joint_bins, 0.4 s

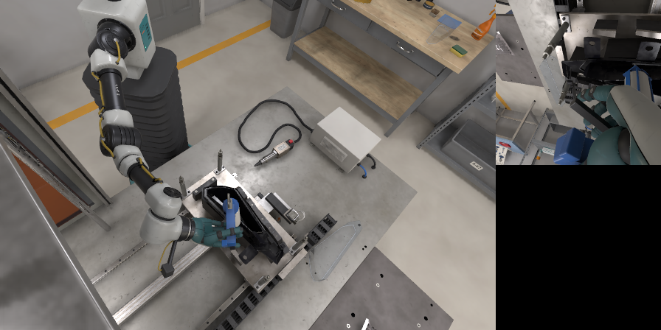R joints 48 64 47 85 -74 134, 529 -708 433, 98 17 7, 5 10 -99, 71, tips 3 15 126, 29 113 121, 3 89 128, -13 77 125, -25 86 109. Torso joints 465. Base. Camera 496 -915 1182, 4 51 -86, 99 12 11

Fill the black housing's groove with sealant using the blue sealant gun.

134 126 122 123 129 131 149 128 128 128 128 128 128 128 128 128 128 128 128 128 128 128 128 128 128 128
